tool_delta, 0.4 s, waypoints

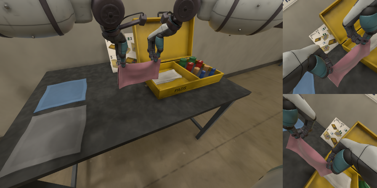R 74 212 531, 0 100 -1, -56 1 83, 0, tips 23 48 152, 28 67 153, 7 61 154. L -93 211 460, 0 100 1, 18 1 -98, 0, tips 23 -54 151, 28 -73 155, 5 -66 153. Base. Head -22 42. Camera 434, 0 67 74, 100 0 0

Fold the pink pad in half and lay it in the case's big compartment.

R425452499501500500500t503530487i500484493m500488494 L588514499500500500500t503473487i501524490m502507496 B500500500 E500500
